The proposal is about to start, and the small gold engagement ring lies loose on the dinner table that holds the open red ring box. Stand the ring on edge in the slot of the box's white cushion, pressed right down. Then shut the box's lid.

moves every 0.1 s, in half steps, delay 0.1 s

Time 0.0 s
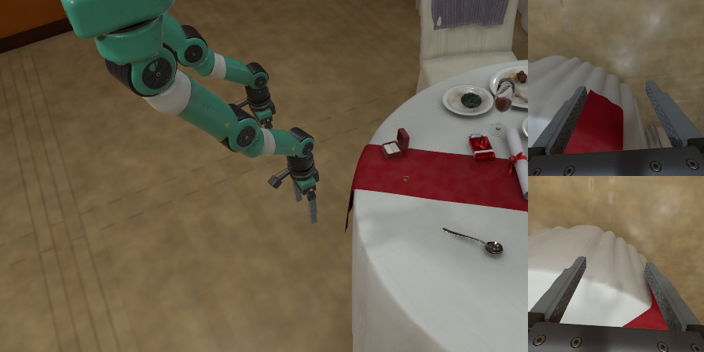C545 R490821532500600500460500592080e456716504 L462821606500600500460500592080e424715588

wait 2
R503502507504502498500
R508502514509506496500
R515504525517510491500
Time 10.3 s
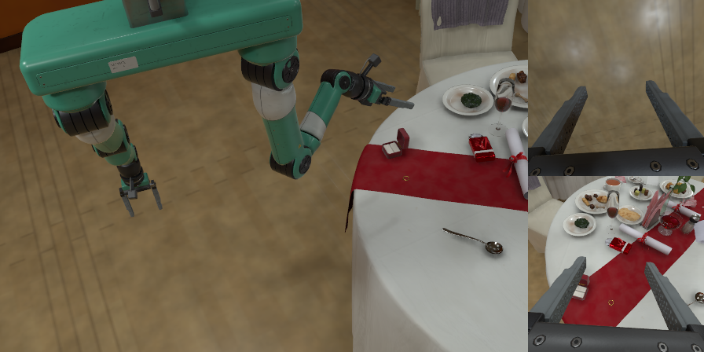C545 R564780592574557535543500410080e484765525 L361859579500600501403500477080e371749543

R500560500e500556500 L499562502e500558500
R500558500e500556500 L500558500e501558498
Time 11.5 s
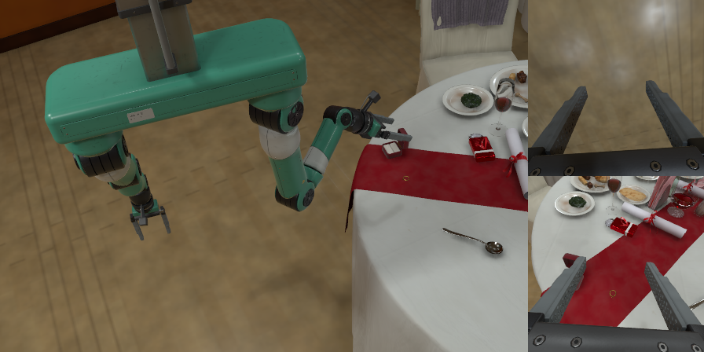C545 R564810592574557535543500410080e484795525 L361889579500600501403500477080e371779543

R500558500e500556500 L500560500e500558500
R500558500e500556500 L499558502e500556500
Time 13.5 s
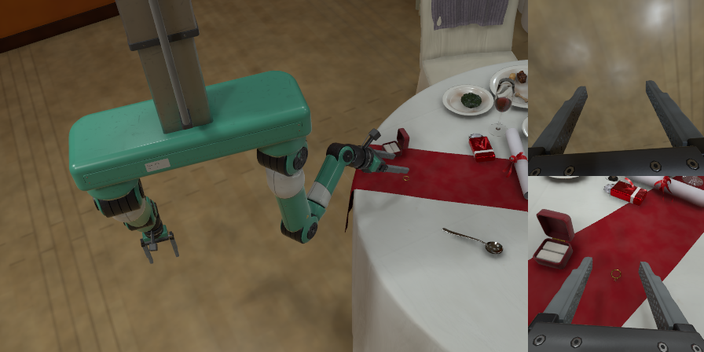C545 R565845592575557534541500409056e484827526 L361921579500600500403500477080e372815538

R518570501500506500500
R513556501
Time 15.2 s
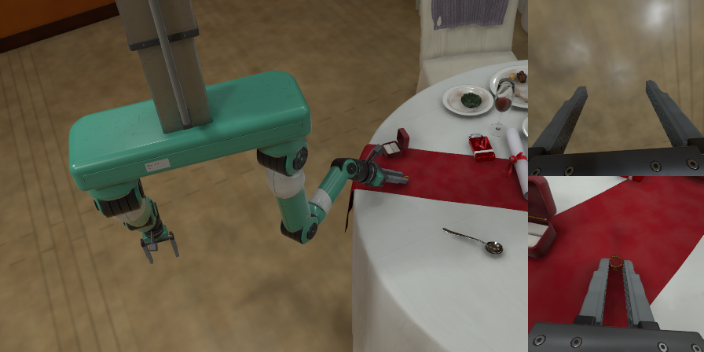C545 R568860593576557531538500407019e484827526 L361921579500600500403500477080e372815538

R500500500500500500496
hold
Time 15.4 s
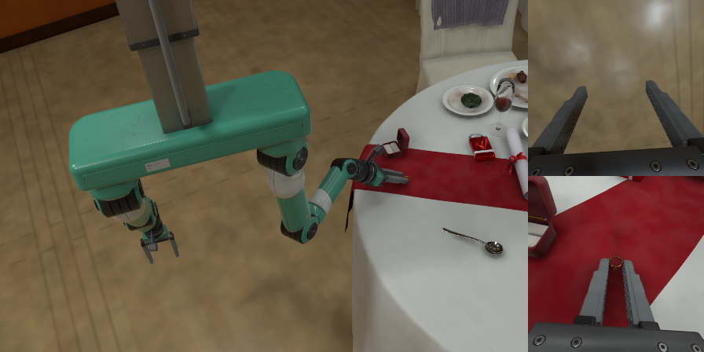C545 R568860593576557531538500407015e484827526 L361921579500600500403500477080e372815538

R500500500500500500496
hold
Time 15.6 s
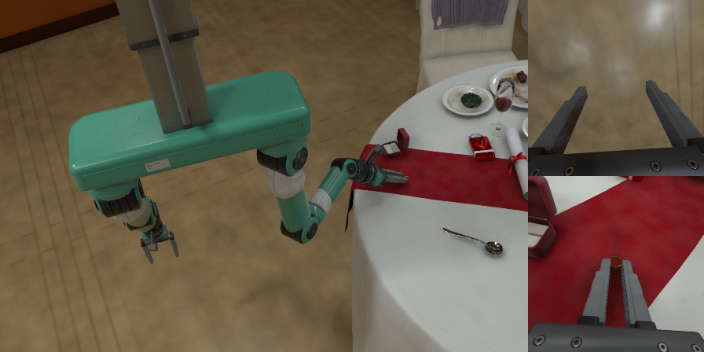C545 R568860593576557531538500407011e484827526 L361921579500600500403500477080e372815538

R500500500500500500497
hold
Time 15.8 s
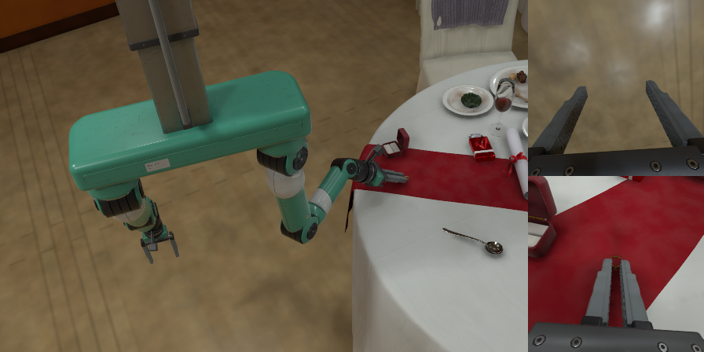C545 R568860593576557531538500407006e484827526 L361921579500600500403500477080e372815538

R500500500500500500497
hold
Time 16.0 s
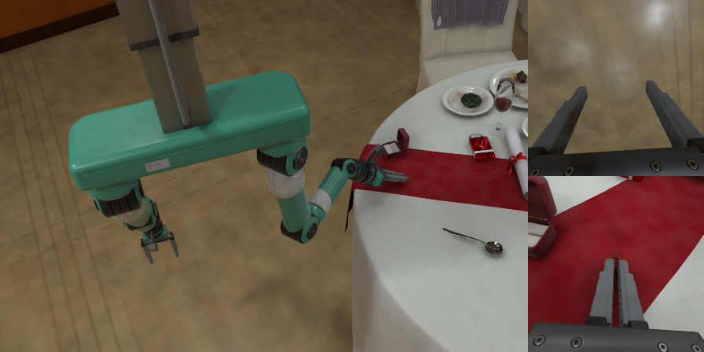C545 R568860593576557531538500407005e484827526 L361921579500600500403500477080e372815538

R500498500
R500490500
R500480500
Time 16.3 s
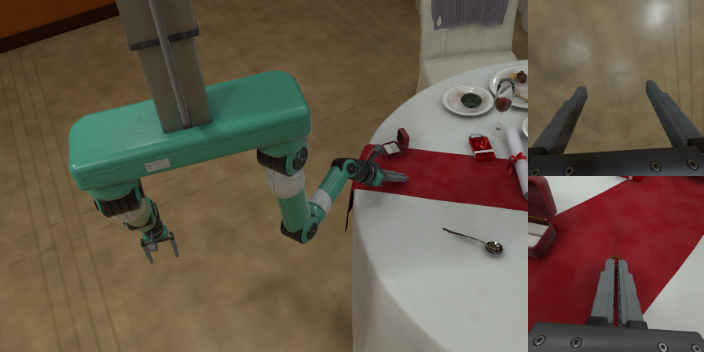C545 R568860593576557531538500407005e484827526 L361921579500600500403500477080e372815538

R500464500500500500505
R500456500
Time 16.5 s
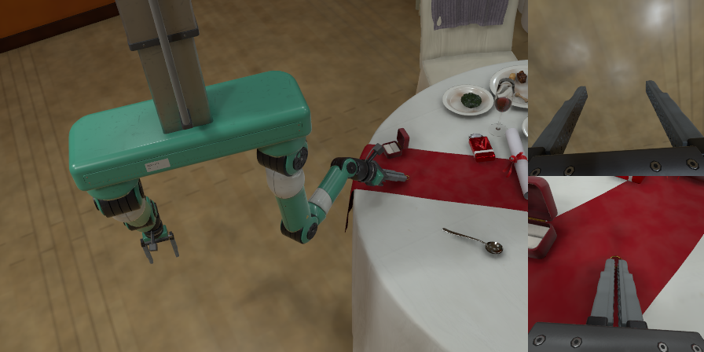C545 R568859593576557531538500407005e484827526 L361921579500600500403500477080e372815538

R500464500
R500480500
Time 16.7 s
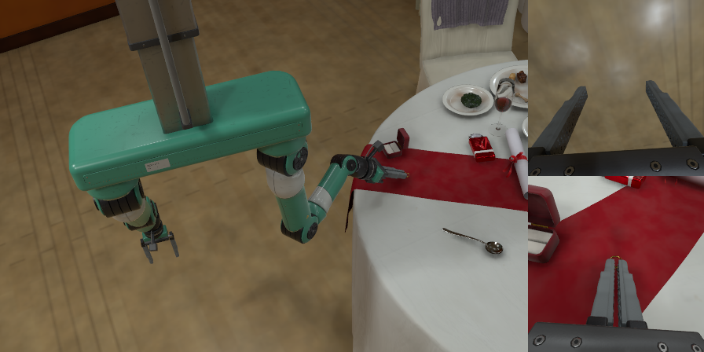C545 R568855593576557531538500407005e484827526 L361921579500600500403500477080e372815538

hold
hold
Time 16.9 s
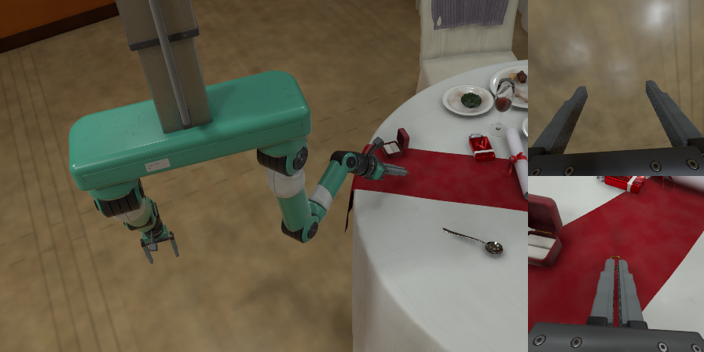C545 R568853593576557531538500407005e485827526 L361921579500600500403500477080e372815538

hold
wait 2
R498492508481488496490
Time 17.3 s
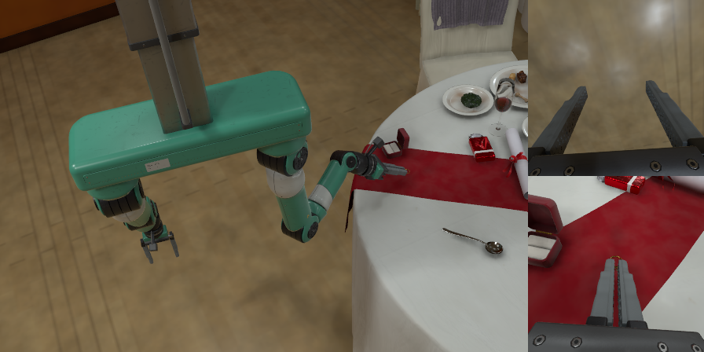C545 R568853593576557531538500407005e485827526 L361921579500600500403500477080e372815538

R497486517461472491500
R494476529441456486500
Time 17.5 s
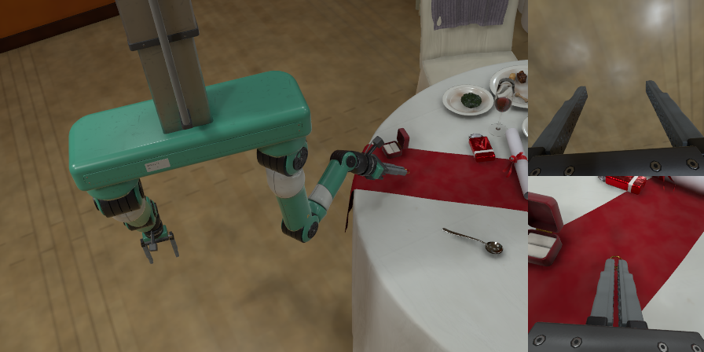C545 R568852593576558530540495409005e485827526 L361921579500600500403500477080e372815538

R493476535431446482500
R488476539425440481500
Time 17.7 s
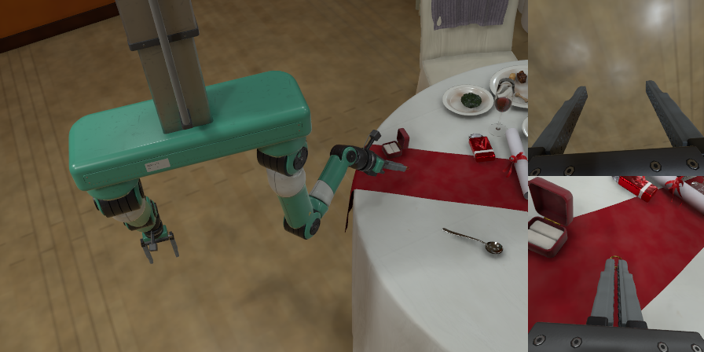C545 R567850596574560530552477417005e486827529 L361921579500600500403500477080e372815538

R486478543424438483500
R485482545424436483500
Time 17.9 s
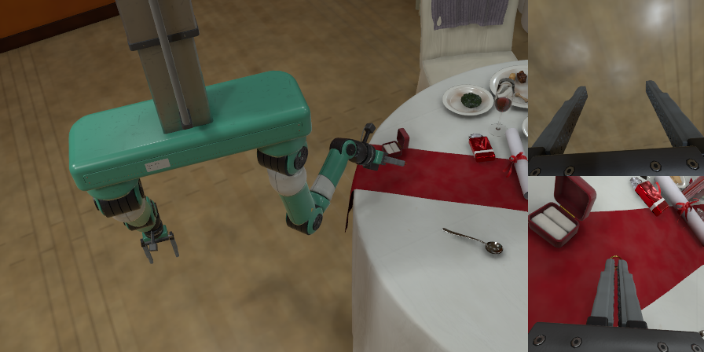C545 R566848600572563529565453441005e489826534 L361921579500600500403500477080e372815538

R486484547425434486500
R486488547427432487500
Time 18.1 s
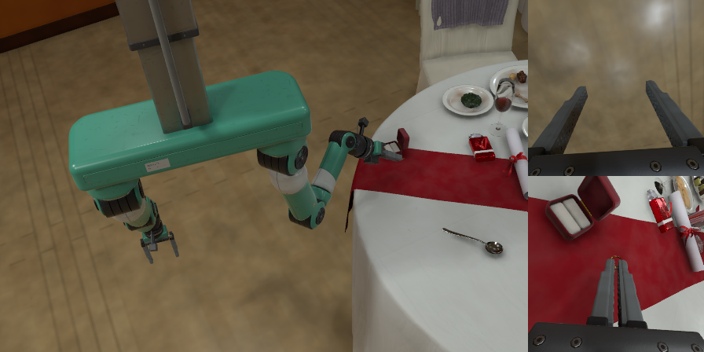C545 R565847604570566528571439466005e491825538 L361921579500600500403500477080e372815538

R486490547428430488500
R486492547428430488500
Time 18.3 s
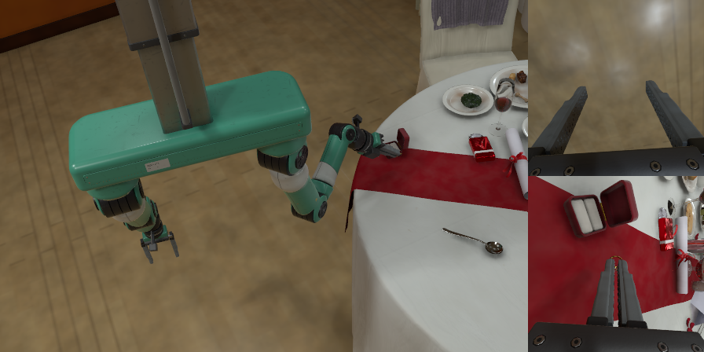C545 R563846608567569528573432494005e493823542 L361921579500600500403500477080e372815538

R487494546430430489500
R488494544430428489500
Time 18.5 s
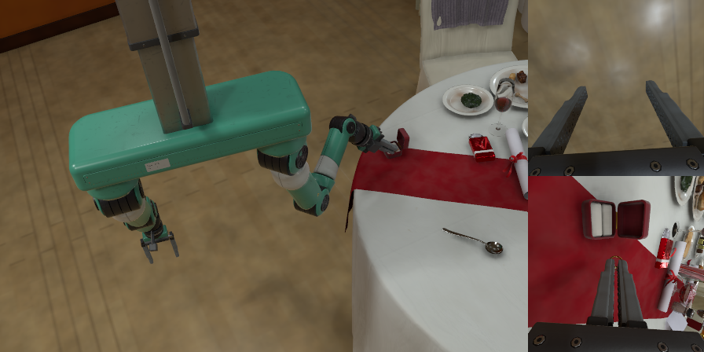C545 R562845611564572527570431516005e494822545 L361921579500600500403500477080e372815538

R491498543432428490500
R492500542432426490500
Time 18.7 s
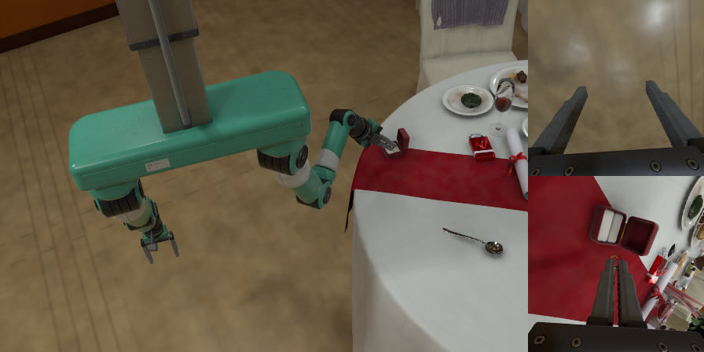C545 R561845615561575525561435544005e496820549 L361921579500600500403500477080e372815538

R494504538433426491500
R497506533435424492500
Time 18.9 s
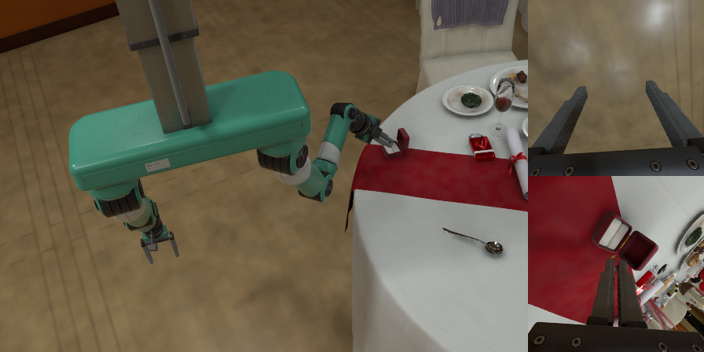C545 R561845618559578523547444568005e497818554 L361921579500600500403500477080e372815538

R500510531437424493500
R504516525436422494500
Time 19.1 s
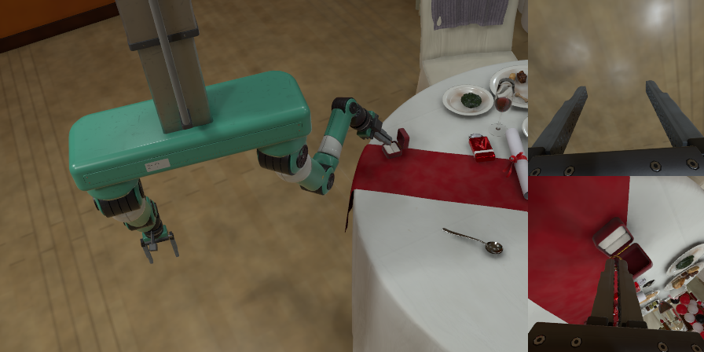C545 R560845621556580520529458586005e499815557 L361921579500600500403500477080e372815538

R505522519438424495500
R506524513448434497500
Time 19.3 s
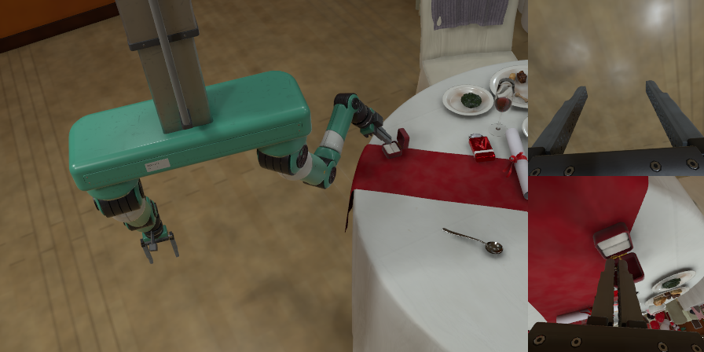C545 R561847624552584516501480598005e502811562 L361921579500600500403500477080e372815538

R506522506461450500500
R503514502477470500500
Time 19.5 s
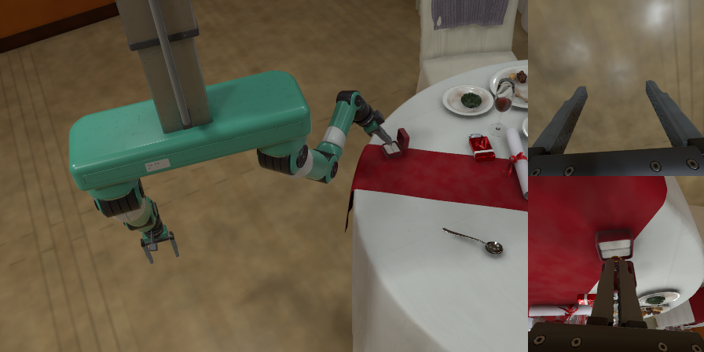C545 R561849624550585514484493599005e503809564 L361921579500600500403500477080e372815538

hold
hold
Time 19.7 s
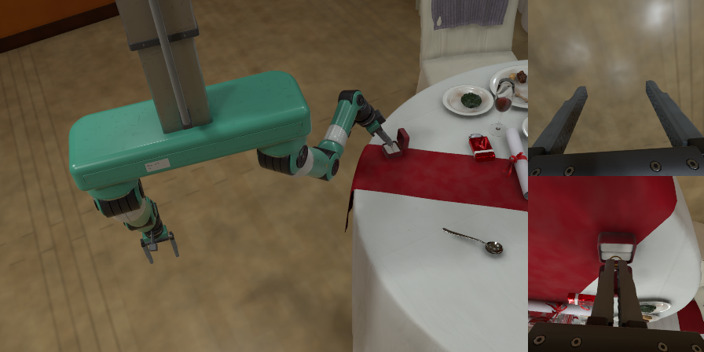C545 R562850624549586513479497598005e503809565 L361921579500600500403500477080e372815538

hold
R502504501
R503506502
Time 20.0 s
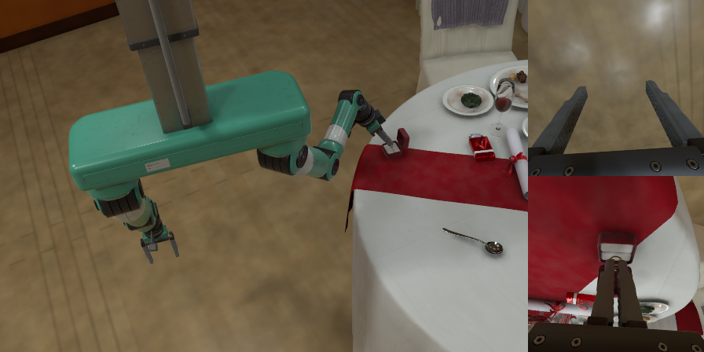C545 R562850624549586513478498598005e503808565 L361921579500600500403500477080e372815538

R503510499
R503508499
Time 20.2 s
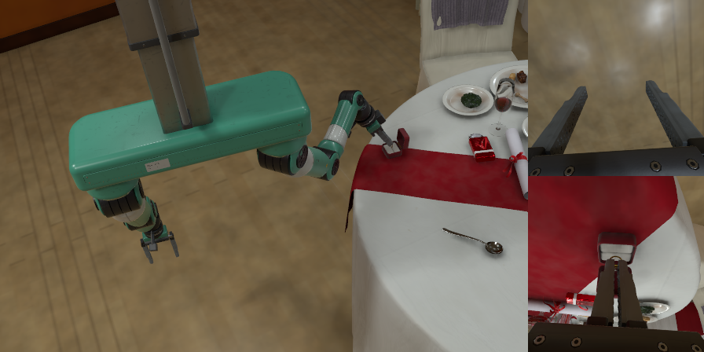C545 R562851624549586513478498598005e503808565 L361921579500600500403500477080e372815538

R501510498
R500508500
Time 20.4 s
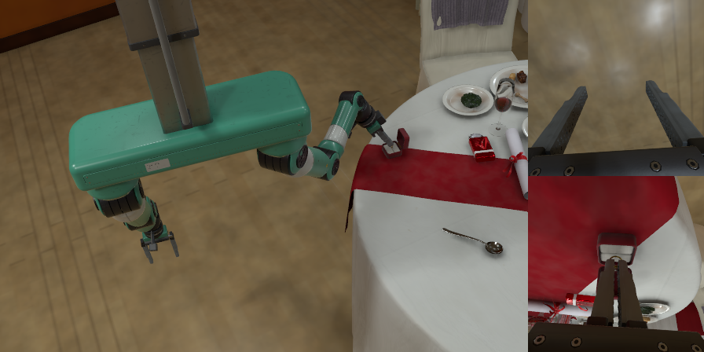C545 R562852624549586513478498598005e503809565 L361921579500600500403500477080e372815538

R502506501
hold
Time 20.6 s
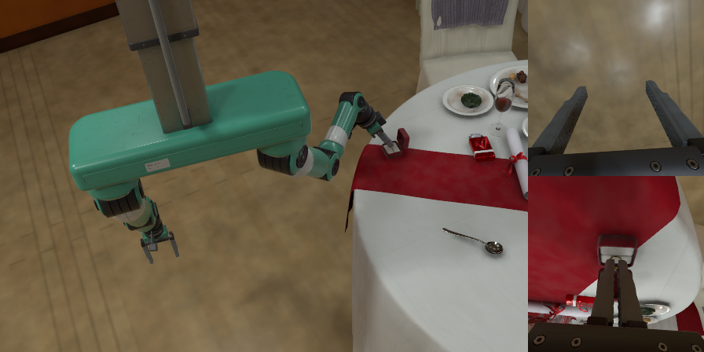C545 R562852624549586513479498598005e503809565 L361921579500600500403500477080e372815538

R502504501
R500504500
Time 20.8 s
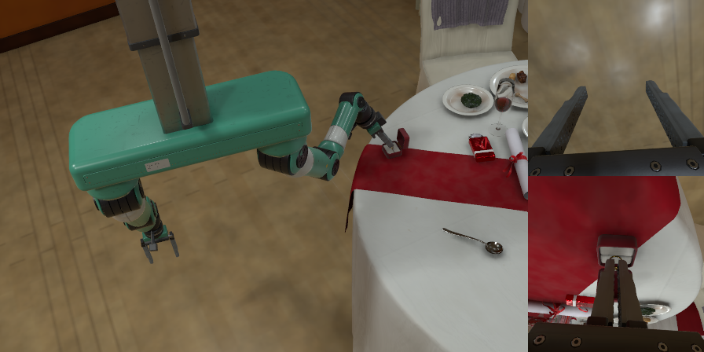C545 R562852624550586513479498598005e503809565 L361921579500600500403500477080e372815538

hold
R498504499
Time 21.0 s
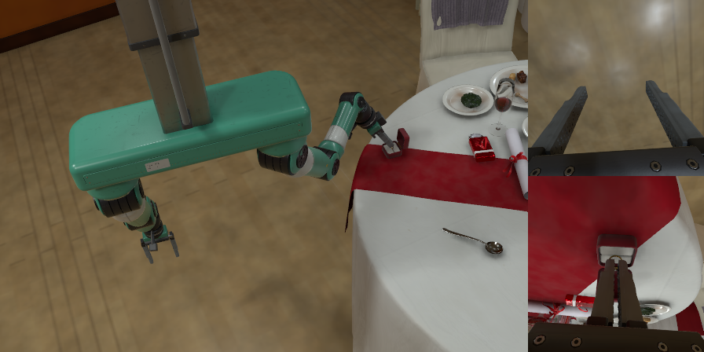C545 R562852625550586513479498598005e503809565 L361921579500600500403500477080e372815538

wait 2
R498500499
R498496499
R500492500
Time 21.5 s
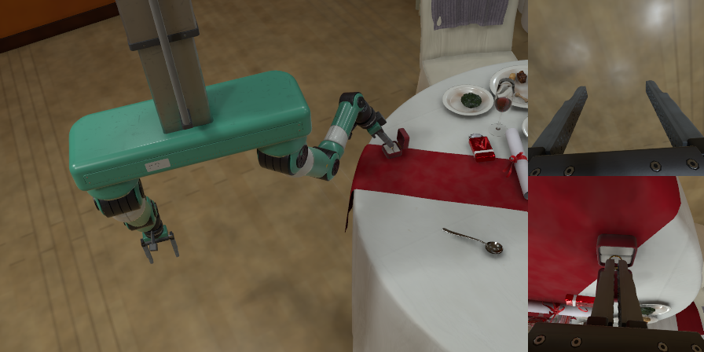C545 R562852625550586513479498598005e503809565 L361921579500600500403500477080e372815538

R500488500
hold
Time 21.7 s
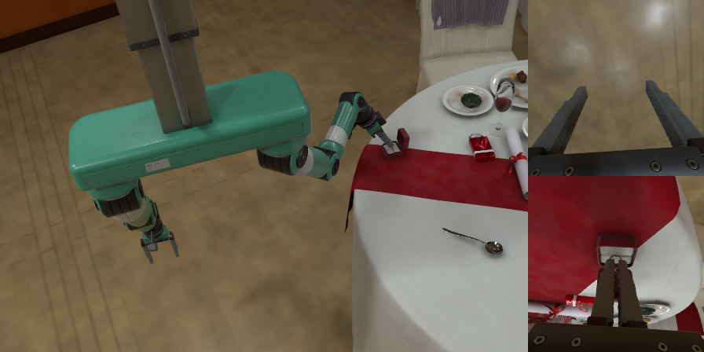C545 R562852624549586513478498598005e503809565 L361921579500600500403500477080e372815538

hold
hold
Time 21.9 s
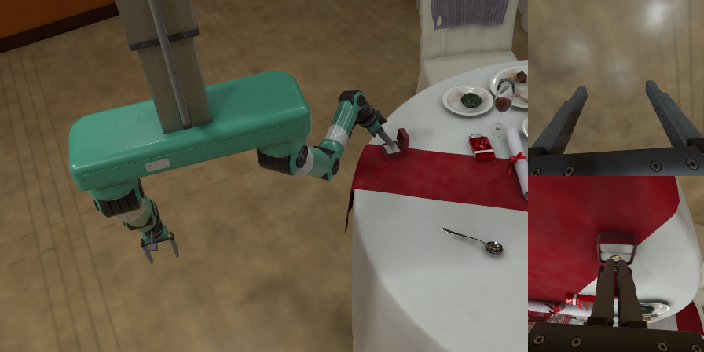C545 R562851625549586513478498598005e504808565 L361921579500600500403500477080e372815538

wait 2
R502502501
R502506501
